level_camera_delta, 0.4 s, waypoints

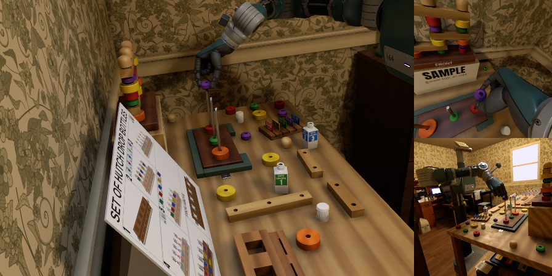R -44 387 1117, -22 91 -35, -85 -1 52, 17, tips 16 23 125, 16 64 125, 7 45 62, -10 43 56, -22 41 51. Base. Camera 572, -5 45 89, 100 10 0

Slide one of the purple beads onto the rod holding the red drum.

R500570500501500500484t501512498i501489497m500500500r500500500l501499501 B500500500
